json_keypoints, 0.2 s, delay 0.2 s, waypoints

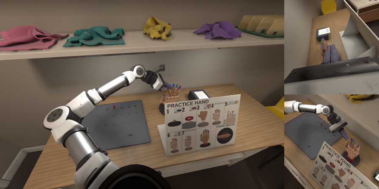R 698 -254 260, -3 -86 -50, -100 3 1, 1. Base. Camera 253 -13 630, 73 -12 -67, -16 -99 0
{"arm": {"points": [701.0, -150.6, 319.7, 707.8, -254.6, 259.4, 687.2, -254.0, 259.6]}, "base": [0.0, 0.0, 0.000]}

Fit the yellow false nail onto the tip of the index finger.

{"arm": {"points": [720.7, -153.8, 319.7, 727.2, -257.8, 259.5, 707.2, -257.2, 259.6]}, "base": [0.1, -0.5, 0.001]}
